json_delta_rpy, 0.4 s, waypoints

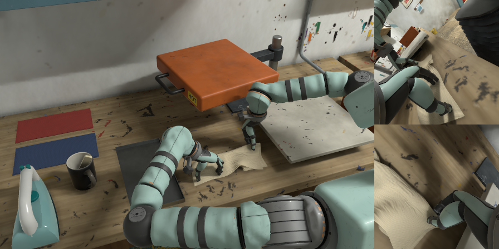R 530 61 24, -53 0 -85, 85 0 -53, 1, tips 14 29 105, 18 42 106, 3 43 106. L 460 247 13, 0 -2 -100, -9 100 -2, 58, tips 12 -4 104, 17 -75 105, 4 -75 105. Camera -271 556 832, 75 -24 -61, -32 -95 -1

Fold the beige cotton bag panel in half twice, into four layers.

{"right": {"position": {"x": 0.7, "y": 0.4, "z": -0.7}, "rotation": {"roll": -0.1, "pitch": 0.1, "yaw": 0.0}, "grip": 0.00, "thumb": {"thumb_x": -0.6, "thumb_y": 2.7, "thumb_z": -0.8}, "index": {"index_x": -0.3, "index_y": -2.1, "index_z": -0.7}, "middle": {"middle_x": 0.1, "middle_y": -0.9, "middle_z": -0.5}}, "left": {"position": {"x": 0.4, "y": 0.4, "z": -3.8}, "rotation": {"roll": 0.4, "pitch": 0.4, "yaw": 0.0}, "grip": 0.56, "thumb": {"thumb_x": 0.2, "thumb_y": -9.0, "thumb_z": 0.0}, "index": {"index_x": 0.0, "index_y": 8.5, "index_z": 0.0}, "middle": {"middle_x": 0.0, "middle_y": 9.0, "middle_z": -0.1}}}
